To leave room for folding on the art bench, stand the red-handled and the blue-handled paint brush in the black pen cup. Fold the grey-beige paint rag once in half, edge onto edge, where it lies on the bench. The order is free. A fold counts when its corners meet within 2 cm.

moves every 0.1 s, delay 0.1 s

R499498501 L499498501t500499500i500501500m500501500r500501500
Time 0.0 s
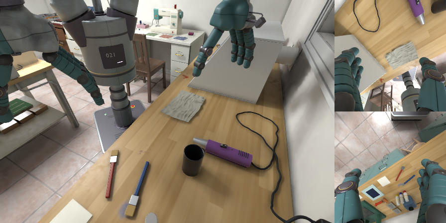C540 R419570342499600500588500548202t500381732i537616735m500616735r463616735e362420417 L556568406500600500412499453201t500620732i537383734m500383734r463383734e514424494

R503499505t500506500i500494500m500494500r500494500 L498500501t500494500i500506500m500506500r500506500
R509499512t500511500i500489500m500489500r500489500 L496503500t500488500i500512500m500512500r500512500
R517500522500498500500t500511500i500489500m500489500r500489500 L494507500500498500500t500489500i500512500m500512500r500512500
R524501529499496500500t500509499i500489499m500489499r500489499 L492510500500496500500t500490500i500511500m500511500r500511500
R528502534500495500500t500507499i500489499m500489499r500489499 L492513500500495500500t500493500i500511500m500511500r500511500
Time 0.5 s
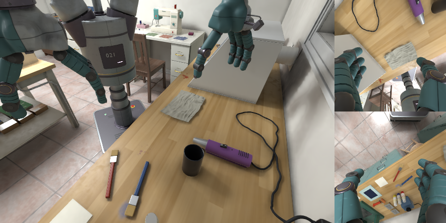C540 R425571349499600500587500550182t500393732i537603735m500603735r463603735e365418419 L554571406499600500413499451181t500607732i537397735m500397735r463397735e514424493

R531503536500494499500t500506500i500489500m500489500r500489500 L492514500500494500500t500494500i500511500m500511500r500511500
R531503536500493499500t500507500i500488500m500488500r500488500 L493514500500494500500t500494500i500511500m500511500r500511500
R531504537500493499500t500508500i500487500m500487500r500487500 L493514500500493500500t500493500i500511500m500511500r500511500
R531504537500493500500t500508500i500488500m500488500r500488500 L493514501500493500500t500492500i500511500m500511500r500511500
R531506537501493500500t500509500i500488500m500488500r500488500 L493515502500494500500t500491499i500511500m500511500r500511500
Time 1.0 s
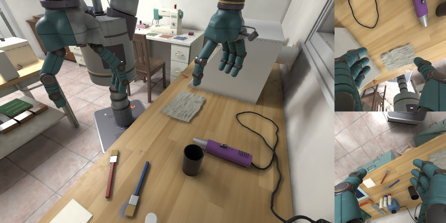C540 R441573366500600499581501559152t500403732i537584734m500584734r463584734e372416423 L550579406499600501419499441154t500597733i537414735m500414735r463414735e513427489

R531507536501493499500t500509499i500488500m500488500r500488500 L493515502500494500500t500491499i500512500m500512500r500512500
R531507535501493499500t500510499i500488500m500488500r500488500 L494514501500494499500t500491499i500512500m500512500r500512500
R530508536500493499500t500510500i500488500m500488500r500488500 L493514501500493499500t500490500i500512500m500512500r500512500
R531508536500493499500t500511500i500488500m500488500r500488500 L493514501500494500500t500490500i500512500m500512500r500512500
R531509535500494499500t500511500i500488500m500488500r500488500 L493515502500494500500t500489500i500512500m500512500r500512500
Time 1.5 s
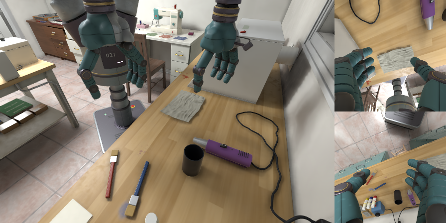C540 R457578383500600499573501568122t500416732i537567734m500567734r463567734e383416425 L547588406498600501427499432123t500584732i537432735m500432735r463432735e512430485

R531511535500494499500t500512500i500488500m500488500r500488500 L495514503500494500500t500489500i500512500m500512500r500512500
R531512534500493499500t500512500i500488500m500488500r500488500 L494514502500494500500t500488500i500512500m500512500r500512500
R531512534500493499500t500511500i500488500m500488500r500488500 L494514502500494500500t500489500i500512500m500512500r500512500
R531513533500493498500t500512500i500488500m500488500r500488500 L493515502500493500500t500488500i500512500m500512500r500512500
R530514532500493498500t500512500i500488500m500488500r500488500 L493514502500493499500t500488500i500512500m500512500r500512500
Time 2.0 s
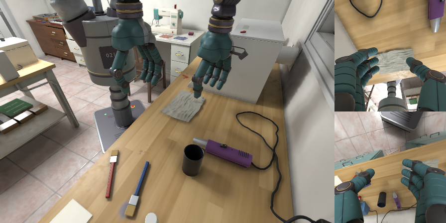C540 R474585400500600499565501576088t500433732i537549735m500549735r463549735e397419428 L545596407498600501435499424090t500568732i537450735m500450735r463450735e512433481

R530516531500493499500t500512500i500489500m500489500r500489500 L494514502500494499500t500488500i500512500m500512500r500512500
R530516531500493499500t500512500i500495500m500495500r500495500 L493514501500494500500t500488500i500506500m500506500r500506500e502511492
R530518531500494499500t500512500i500496500m500496500r500496500 L493515502500494500500t500488500i500505500m500505500r500505500e503512492
R530520530500494498500t500512500 L494515503500494500500t500488500
R531521528500495498500t500512500 L493514503500495500500t500488500
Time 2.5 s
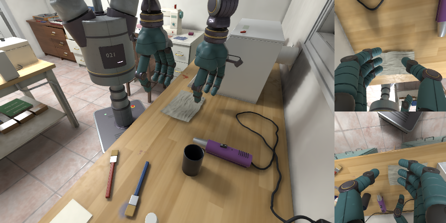C540 R489593413501600499557501582063t500448732i537539734m500539734r463539734e409424430 L543603408498600501443500418064t500553732i537460735m500460735r463460735e512436479

R530523526500496498500t500502500i500498500m500498500r500498500 L493515503500496500500t500499500
R529525524t500507498i500495499m500495499r500495499 L492515503t500495498i500504499m500504499r500504499
R527528521t500504500i500500501m500500501r500500501 L493515503500499499500t500497500i500501500m500501500r500501500
R524527516t500506499i500499500m500499500r500499500 L494513503t500495500
R519525511t500510498i500497499m500497499r500497499 L494511502
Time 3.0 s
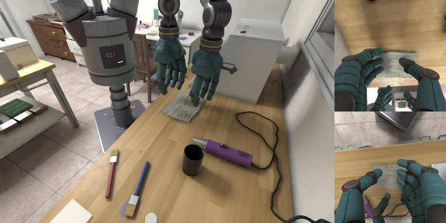C540 R505608426501600499553500585050t500459731i537536735m500536735r463536735e429438434 L540613409498600501447500415052t500544732i537463734m500463734r463463734e511440474

R513521506t500500501i500501500m500501500r500501500 L495508503i500501500m500501500r500501500
R509517502t500499501 L495506502t500494498i500503499m500503499r500503499
R504510499 Lt500498500i500499500m500499500r500499500
R501503499 L497500501
Ri500501500m500501500
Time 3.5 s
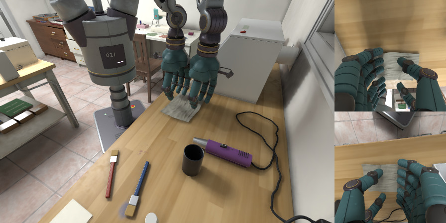C540 R510616427502600499553500585048t500460732i537537735m500537735r463537735e434445435 L539616410498600501447500415047t500540731i537464734m500464734r463464734e511442473

hold
hold
hold
hold
R498497500 L498497500
R497496500
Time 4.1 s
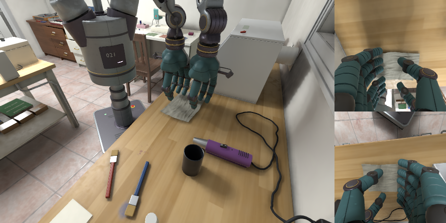C540 R510616427503600499553500585049t500460732i537538735m500538735r463537735e434444435 L539616410498600501447500415049t500540732i537463734m500463734r463463734e511441473

hold
L498497501
hold
hold
L499499500
R499500500 L499501500
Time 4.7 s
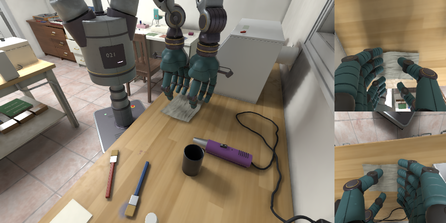C540 R510616427503600499553500585049t500460732i537538735m500538735r463537735e434444435 L538616410498600501447500415049t500540732i537463734m500463734r463463734e510441473

R500503500 L498503500
R501505499 L497504500
R501505499 L497504500
R500504499 L498503500
R499503500500500500500 L498503501
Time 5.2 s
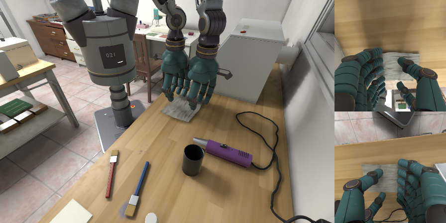C540 R511618426502600499553500585049t500460732i537538735m500538735r463537735e435446434 L538618410498600502447500415049t500540732i537463734m500463734r463463734e511443472

R500503500 L498503501
R500504500 L498504501
R500504500 L498504500
R499504500 L499504500
R498504501 L499504500
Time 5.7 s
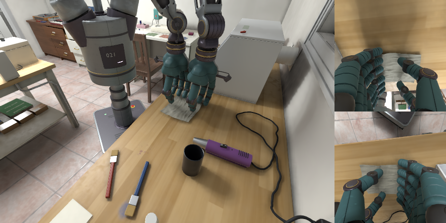C540 R511621426502600499553500585049t500460732i537538735m500538735r463537735e436449434 L538621410498600501447500415049t500540732i537463734m500463734r463463734e511445471

R498504501 L499504500
R498504501 L498504500
R499504500 L498504500
R498504500 L499504501
R498504500 L499504501
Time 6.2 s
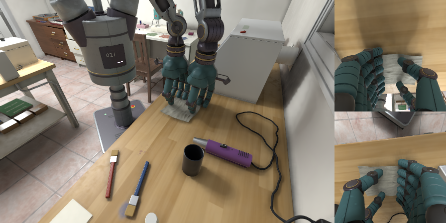C540 R511624426502600499553500585049t500460732i537538735m500538735r463537735e437451434 L538624410498600501447500415049t500540732i537462734m500462734r463463734e511447470

R499496500 L499498501
hold
R499497500
hold
hold
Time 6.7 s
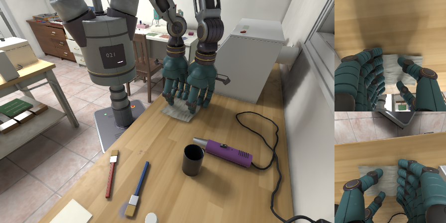C540 R511624426502600499553500585049t500460732i537538734m500538735r463537735e437450434 L538624410498600501447500415049t500540732i537462734m500462734r463463734e511447470

hold
hold
R499500500 L499499501
R499501500 L499500501
hold
R498501500 Lt500500501
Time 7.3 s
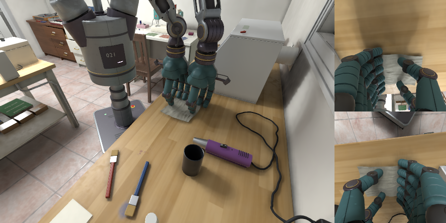C540 R511624426502600499553500585049t500460732i537538734m500538735r463537735e437451434 L538624410498600501447500415049t500540732i537462734m500462734r463463734e511447470

hold
Rt500505500i500495500m500495500r500495500 Lt500495500i500505500m500505500r500505500
L499501501
Rm500495500r500495500 Lt500494500i500505500
R499501501t500504500i500495500m500495500r500495500 Lt500495500i500505500m500505500r500505500
Rt500504500m500495500r500495500 L498500501t500495500m500505500r500505500
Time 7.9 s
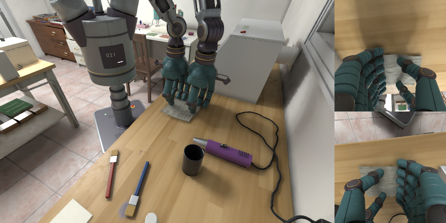C540 R511624426502600499553500585040t500464732i537534734m500533735r463532735e437451434 L538624410498600501447500415041t500536732i537467734m500467734r463467734e511447470

Rt500504500i500496500m500495500r500495500 Lt500495500i500505500m500505500r500505500
Rt500504500i500496500m500495500r500495500 Lt500495500i500505500m500505500r500505500
Rt500504500i500496500m500495500r500495500 Lt500495500m500505500r500505500
Rt500504500i500496500m500495500r500495500 Lt500495500i500505500m500505500r500505500
Rt500504500i500496500m500495500r500495500 Lt500496500i500505500m500505500r500505500
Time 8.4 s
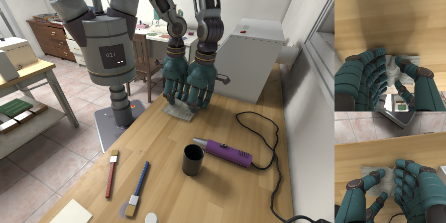C540 R511624426502600499553500585028t500469731i537529734m500526735r463525735e438451434 L538624410498600501447500415027t500530732i537473734m500474734r463475734e511447470

R498500500t500504500i500496500m500495500r500495500 L499501501t500496500m500505500r500505500
Rt500504501i500496501m500495500r500495500 Lt500496500i500505500m500505500r500505500
R498501500i500496501m500495500r500495500 L499500500t500496500i500504500m500505500r500505500
Rt500504500i500495500m500495500r500495500 Lt500496500i500504500m500505500r500505500
Rt500505500i500494500m500495500r500495500 Lt500496500i500505500m500505500r500505500
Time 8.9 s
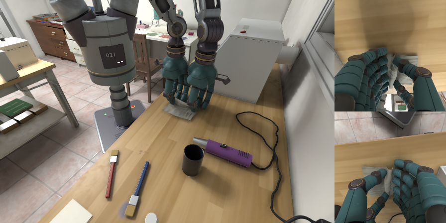C540 R511624426502600499553500585016t500474732i537524735m500519735r463518735e437451434 L538624410498600501447500415014t500524731i537480734m500481734r463482735e511447470

R498501500t500505500i500494500m500495500r500495500 Lt500496500m500505500r500505500
Rt500505500i500495500m500495500r500495500 L498501501i500504500m500505500r500505500
Rt500505500i500494500m500495500r500495500 Lt500496501i500505500m500505500r500505500
Rt500505500i500494500m500494500r500494500 L498500501m500505500r500505500
Rt500504500i500495500m500494500r500494500 L499500501t500496501i500504500m500505500r500505500
